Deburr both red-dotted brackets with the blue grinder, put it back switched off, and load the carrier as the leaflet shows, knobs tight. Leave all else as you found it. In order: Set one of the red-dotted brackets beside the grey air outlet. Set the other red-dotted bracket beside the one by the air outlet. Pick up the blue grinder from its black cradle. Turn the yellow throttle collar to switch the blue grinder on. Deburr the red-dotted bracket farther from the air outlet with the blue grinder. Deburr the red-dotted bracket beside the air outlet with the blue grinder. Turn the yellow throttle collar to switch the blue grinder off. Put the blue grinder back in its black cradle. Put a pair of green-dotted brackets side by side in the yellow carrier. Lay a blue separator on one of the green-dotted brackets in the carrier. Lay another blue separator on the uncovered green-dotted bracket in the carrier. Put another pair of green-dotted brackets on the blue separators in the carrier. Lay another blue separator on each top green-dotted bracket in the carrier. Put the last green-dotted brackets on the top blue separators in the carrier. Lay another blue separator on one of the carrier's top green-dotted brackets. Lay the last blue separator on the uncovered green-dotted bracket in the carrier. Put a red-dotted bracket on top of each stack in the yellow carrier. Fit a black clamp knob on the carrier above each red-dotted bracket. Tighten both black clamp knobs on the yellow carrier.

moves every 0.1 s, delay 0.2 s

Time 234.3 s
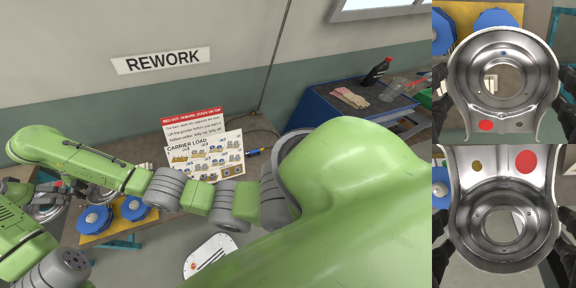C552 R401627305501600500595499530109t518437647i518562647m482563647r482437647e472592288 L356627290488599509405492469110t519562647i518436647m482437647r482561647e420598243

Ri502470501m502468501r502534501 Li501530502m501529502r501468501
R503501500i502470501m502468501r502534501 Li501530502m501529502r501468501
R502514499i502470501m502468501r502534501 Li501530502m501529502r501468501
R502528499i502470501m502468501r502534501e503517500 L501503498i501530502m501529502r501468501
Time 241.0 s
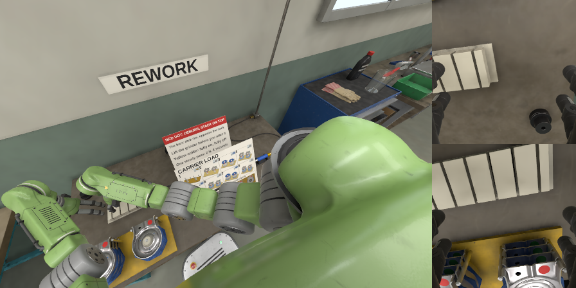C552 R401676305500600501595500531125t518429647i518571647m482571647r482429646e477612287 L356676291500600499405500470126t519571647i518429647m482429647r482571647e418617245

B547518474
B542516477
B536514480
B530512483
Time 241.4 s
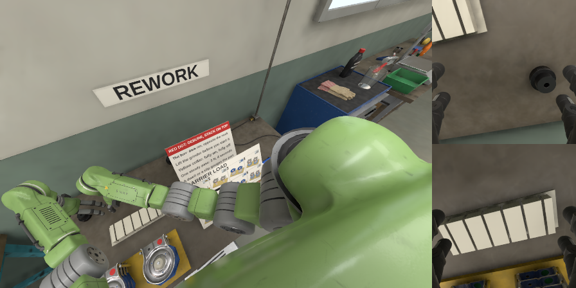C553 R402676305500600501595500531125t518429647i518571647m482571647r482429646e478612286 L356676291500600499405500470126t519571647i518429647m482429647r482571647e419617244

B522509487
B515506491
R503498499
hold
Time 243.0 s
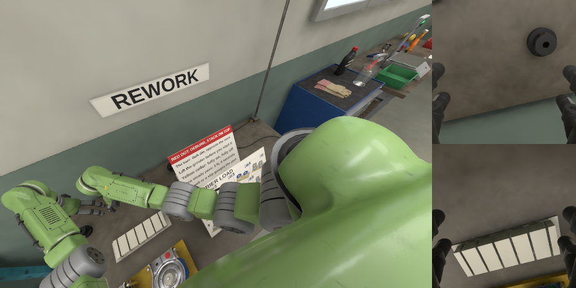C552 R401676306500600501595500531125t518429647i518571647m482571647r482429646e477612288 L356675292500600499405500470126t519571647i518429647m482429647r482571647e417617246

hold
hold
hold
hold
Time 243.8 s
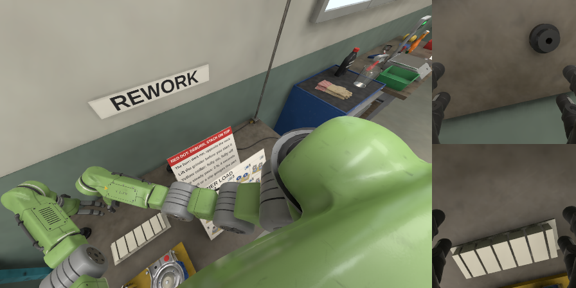C552 R401676306500600501595500531125t518429647i518571647m482571647r482429646e477612288 L356675292500600499405500470126t519571647i518429647m482429647r482571647e418617246

R514506525500515500500t500509500i500491500m500491500r500510500 L495506493500496500500t500491500i500509500m500510500r500491500
R520509536500522500500t500511500i500489500m500489500r500512500 L492509489500495500500t500489500i500511500m500512500r500489500
R523510543500526501500t500509500i500490500m500489500r500512500 L490510489500494501500t500491500i500511500m500511500r500489500
R525513547500529501500t500506500i500490500m500489500r500512500 L488512488500493501500t500494500i500511500m500511500r500490500
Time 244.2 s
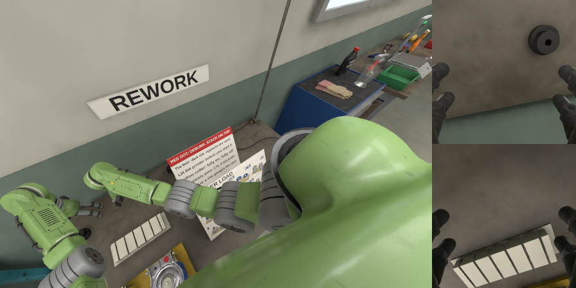C553 R406678314500600501599500513108t518438647i518562647m482562647r482439647e480614291 L353678289501600499406500465108t519562647i518438647m482439647r482562647e416618244

R526513548500530500500t500504500i500490500m500489500r500512500 L488514487500493500500t500496500i500511500m500512500r500489500
R526513549500529500500t500505500i500490500m500489500r500512500 L487515486500492500500t500495500i500511500m500511500r500489500
R525513549500529500500t500507499i500490499m500489499r500512500 L486516485500492501500t500494500i500511500m500512500r500489500
R525513548500529500500t500508499i500489499m500489499r500512500 L486516485501492501500t500492500i500511500m500512500r500489500
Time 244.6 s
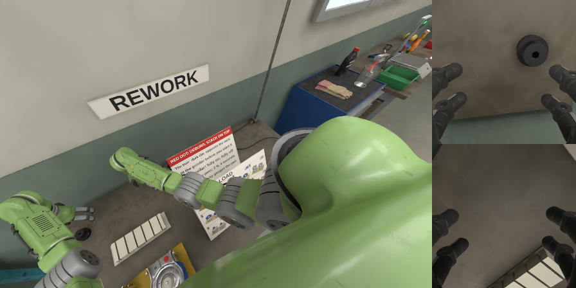C553 R416684335500600500596500471088t518446647i518550647m482549647r482453647e485617299 L348684284501600499410501456087t519554647i518451647m482452647r482549647e413619243

R526513548500530500500t500508500i500489500m500488500r500512500 L488516486501493501500t500491500i500511500m500512500r500489500
R525513547500529500500t500509500i500488500m500488500r500512500 L490514489500494501500t500491500i500512500m500512500r500488500
R524513544500527500500t500509500i500488500m500488500r500505500 L492512491500495501500t500491500i500512500m500505500r500488500
R519514535501521500500t500510500i500494500m500495500r500505500 L495511493500496501500t500491500i500505500m500505500r500494500
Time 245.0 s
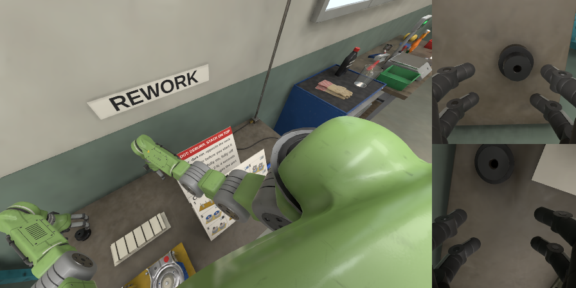C553 R426690355500600499575499433064t518456647i518537647m482535647r482468647e487615310 L342691278500600500415500447063t519543647i518465647m482467647r482536647e409619242

R514515525501515500500t500512500i500495500m500496500 L498510495500497501500t500488499i500505499m500504499r500495499
R508509512t500501500i500498500 L500505498t500498499i500504499r500496499
R504502503501502500500t500504499i500489498m500489498r500510498 L501501499t500493498i500513497m500513497r500487497
R502499499t500503500i500498500m500499500r500501500 L501498499500500500500t500495500i500501500m500501500r500499500
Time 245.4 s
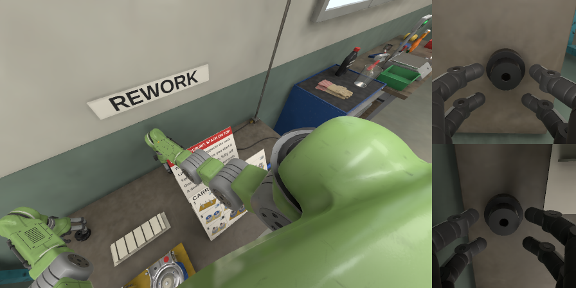C553 R431696366500600499557499418045t518468647i518529647m482528646r482472647e487611317 L340696276500600500418500443044t519532647i518472646m482472646r482527646e408619241

Rt500505500 Lt500494499i500505499m500505499r500495499
Rt500501500i500501500m500502500r500498500 Lt500498500i500495501m500495501r500506501
R502500499t500502500i500498500m500498500r500503500 L502501500t500499501i500501501m500500501r500499501
R501508497t500505500i500496500m500496500r500505500 L502509499t500497501i500503501m500502501r500497501
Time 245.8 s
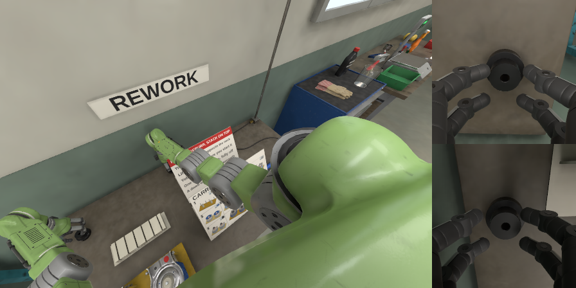C553 R431696366500600500557500418039t518471647i518526646m482526646r482474646e487611317 L340696276500600500418500443033t519527646i518478645m482477645r482522646e407619241

R500515495 L502516498t500496501i500504501
R501515496t500505500i500496500m500496500r500505500 L501516498t500495500i500505500m500504500r500495500
R501509498t500505500i500496500m500496500r500505500 L500510499t500494500i500505500m500504500r500499500
R502504499500500501500t500505500i500496500m500496500r500505500 L501504499t500494500i500502500m500504500r500501500
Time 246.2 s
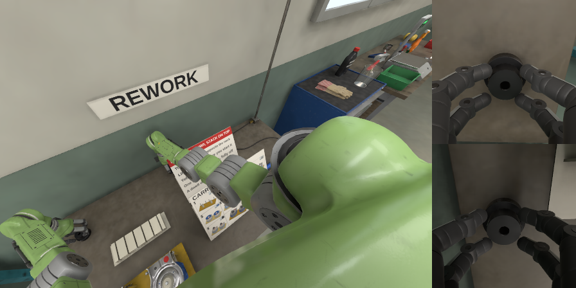C553 R431701365501600500557499418029t518476646i518522646m482522646r482479646e485608318 L340701276500600499418500443027t519523647i518480647m482479646r482520647e406619241

Rt500505500i500499500m500496500r500505500 Lt500495500i500499500m500504500
Rt500505500i500501500m500496500r500499500 Lt500500499i500499500m500501500
Rt500506498i500491497m500492497r500509496 Lt500493497i500512496m500509497r500489497
Rt500511495i500480493m500482493r500519492 Lt500487495i500521492m500518493r500480493
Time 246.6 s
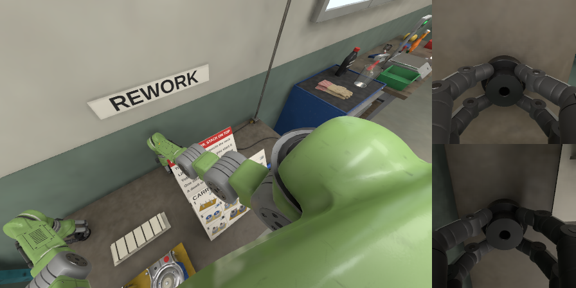C553 R431702365500600500557500418023t518481647i518520646m482519646r482483647e484607319 L340702276500600499418500443022t519518647i518481647m482482647r482520647e406619242

Rt500517492i500472488m500475488r500527487 Lt500486495m500518493
Ri500475489r500525488
Rt499514494m500478490 Lt499488495
Rr500524489
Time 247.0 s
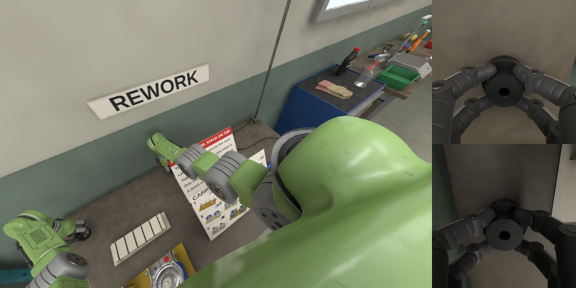C553 R431703365500600500557500418017t519484645i518517646m482515645r482484646e484607319 L340703276500600499418500443016t519516646i518484646m482484646r482517646e406620241

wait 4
R503497498
hold
hold
hold
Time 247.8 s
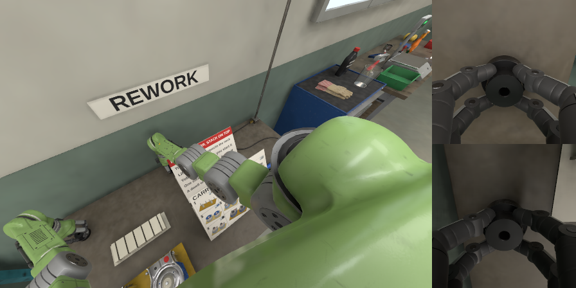C553 R431702365500600500557500418017t519484645i518517646m482516645r482484646e484608318 L340703276500600499418500443016t519516646i518484646m482484646r482517646e406620241

R500483496500498500500
R497467492500495500500
R492456484500488500500
R486451476500481500500
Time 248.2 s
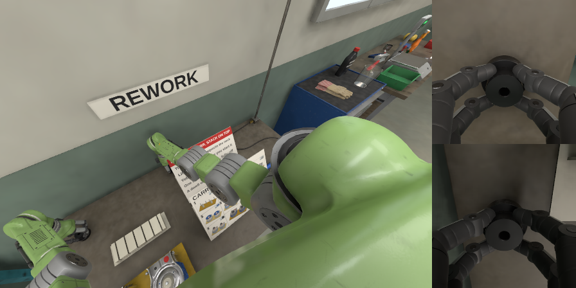C553 R430698364500600500559500419017t519484645i518517646m482516645r482484646e487612315 L340703275500600499418500443016t519516646i518484646m482484646r482517646e406620241

R480448471500476500500
R477448467499473499500 L503496500
R480452464499468499500 L507484501500496500500
R485459461499464500500 L514471504500490500500
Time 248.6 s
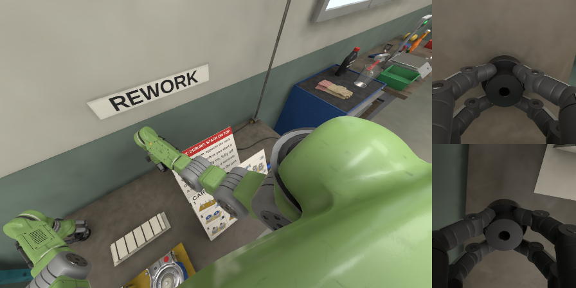C553 R424681356499600501576501435017t519484645i518517646m482516645r482484646e487613310 L339702276500600499418500443016t519516646i518484646m482484646r482517646e406620241

R495472460500461500500 L528465508500479500500i500518492m500518492r500482493
R504484461500459499500 L543467512500469500500t499486494i500521491m500520491r500480491
R510494463499459499500 L551470514500463500500t499484493i500523489m500523489r500478490
R511497464499459500500 L553472515500460500500t499483493i500524489r500476489
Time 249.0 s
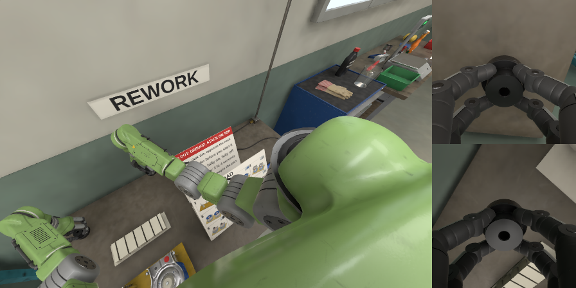C553 R418664339499600501599501486017t519484645i518517646m482516645r482484646e487611300 L348691278500600500432500427016t519516646i518484646m482484646r482517646e418624239

R513499465499459500500 L553474516499459499500m500523489
R515500466500459499500 L552474516499459499500
R522500468500459499500 L552474516500459499500
R531500470499460500500 L553474516500459499500
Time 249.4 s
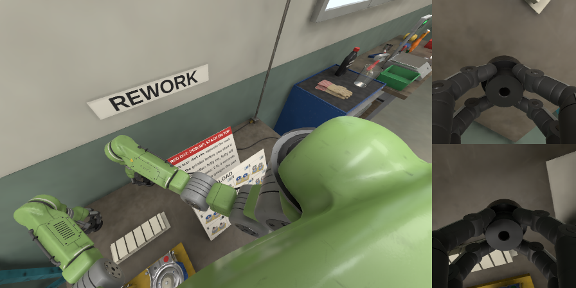C552 R422663325499600500590501544017t519484645i518517646m482516645r482484646e493614292 L368680285499600500482499402016t519516646i518484646m482484645r482516646e430628237

R539499475499463500500 L553474515500460499500
R544499480500466500500 L551474515500462499500
R542500484500471499500 L544478513500467499500
R535500487499476499500 L534483511500474499500
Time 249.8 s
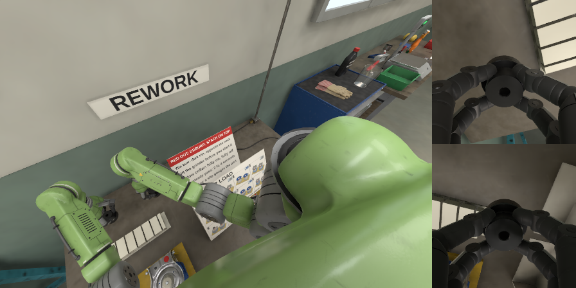C552 R435663313499600500552500585017t519484645i518517646m482516645r482484646e508617284 L390669291499600500539500408016t519516646i518484646m482484645r482516646e440628235

R520500493499486499500 L519491506500485499500
L506497502500494499500
hold
R500500499500500499500 L500500499
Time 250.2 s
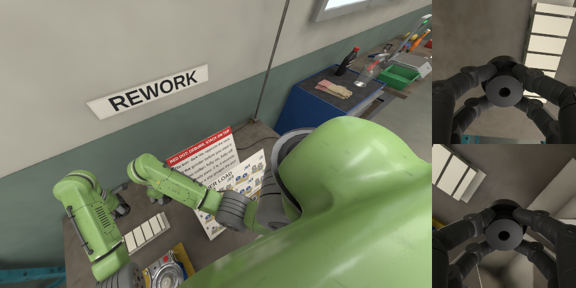C552 R446663309499600500526500597017t519484645i518517646m482516645r482484646e516617281 L400663295499600500565500424016t519516646i518484646m482484645r482516646e441627235

hold
hold
hold
R501500500
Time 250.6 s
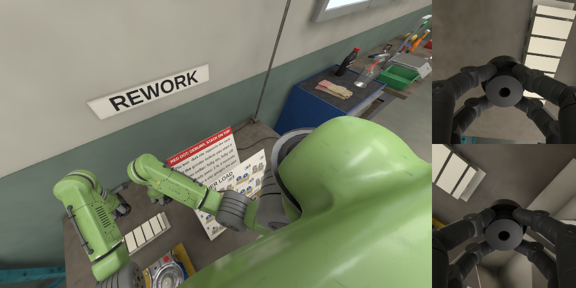C553 R446663309500600500526500597017t519484645i518517646m482516645r482484646e517617281 L401664295500600500566500425016t519516646i518484646m482484645r482516646e442627235

hold
R500501500
hold
hold
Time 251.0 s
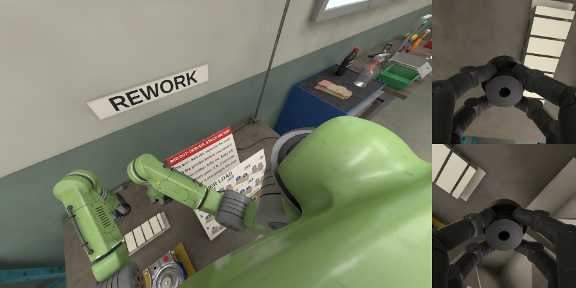C552 R446663309500600500526500597017t519484645i518517646m482516645r482484646e516617281 L401664295500600500566500425016t519516646i518484646m482484645r482516646e442627235

hold
B497501502
B488503509
B475505518
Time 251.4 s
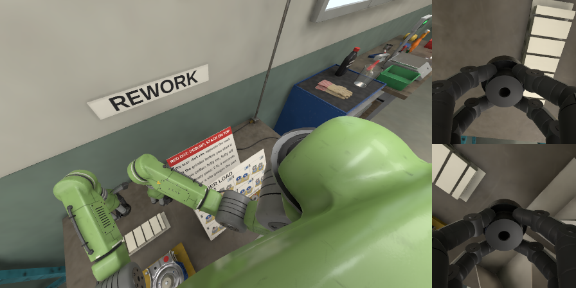C552 R446664309500600500526500597017t519484645i518517646m482516645r482484646e516617281 L401664295500600500566500425016t519516646i518484646m482484645r482516646e442627235

B462508526
B452510533
Ri501476489m501479491r501524490 B443512539
Ri501476489m501479491r501524490 B437512544
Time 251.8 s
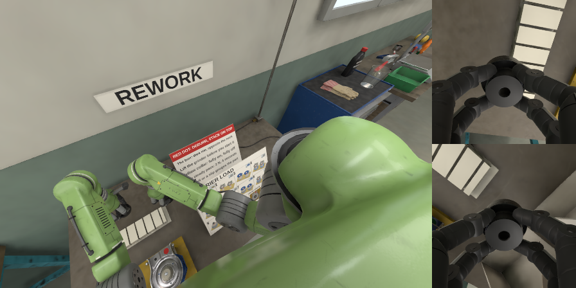C553 R447664307500600499526501596017t519484645i518517646m482516645r482484646e518617275 L402664293500600499566499425016t519516646i518484646m482484645r482516646e445627228

Ri501476489m501479491r501524490 B435513545
Ri501476489m501479490r501524489 B437512544
Ri501476489m501479490r501524489 B442512541
Ri501476489m501479490r501524489 B449510537
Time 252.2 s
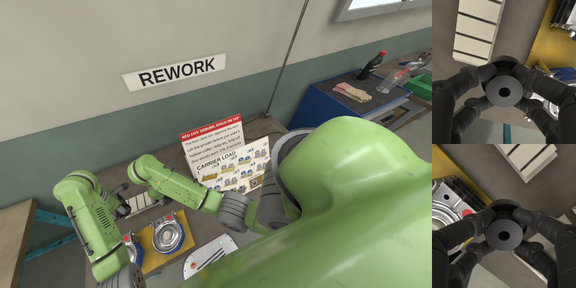C552 R446663309500600500526500597017t519484645i518517645m482516645r482485646e517617279 L401663295500600500566500425016t519516646i518484646m482484645r482516646e443627232

Ri501476489m501479490r501524489 B458509530
Ri501476489m501479490r501524489 B469506522
Ri501476489m501479490r501524489 B482504512
Ri501476489m501479490r501524489
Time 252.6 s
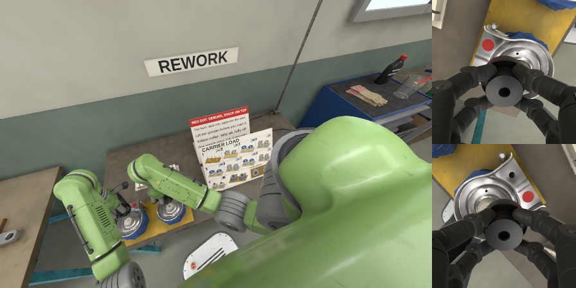C552 R446663310500600500526500597017t519484645i518517645m482516645r482485646e516617282 L400663296500600500566500425016t519516646i518484646m482484645r482516646e442627236

Ri501476489m501479490r501524489
Ri501476489m501479490r501524489
Ri501476489m501479490r501524489
Ri501476489m501479490r501524489
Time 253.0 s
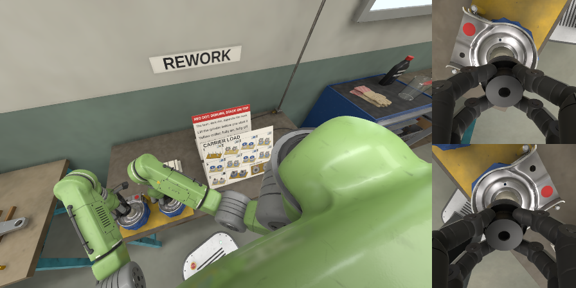C552 R446664309500600500526500597017t519484645i518517645m482516645r482485646e516617281 L401664295500600500566500425016t519516646i518484646m482484645r482516646e442627236

Ri501476489m501479490r501524489
Ri501476489m501479490r501524489
Ri501476489m501479490r501524489
Ri501476489m501479490r501524489 Le499493501
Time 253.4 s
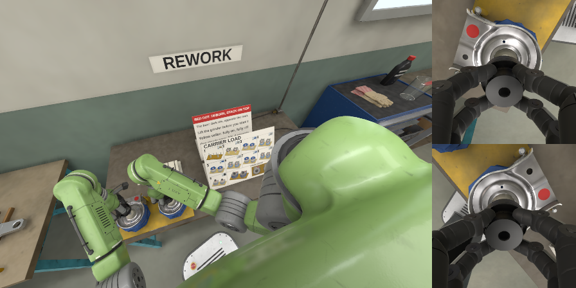C552 R446663309500600500526500597017t519484645i518517645m482516645r482485646e516617281 L401664295500600500566500425016t519516646i518484646m482484645r482516646e442627235

Ri501476489m502479491r501524489e499501501 Li501524489m501524489r501477489e501491498
Ri502476489m502479491r502524489 Le500499500
Ri502476489m502479490r502524488e501499500
R502498498i502476489m502479490r502524488 L502499498500499500500e500499501
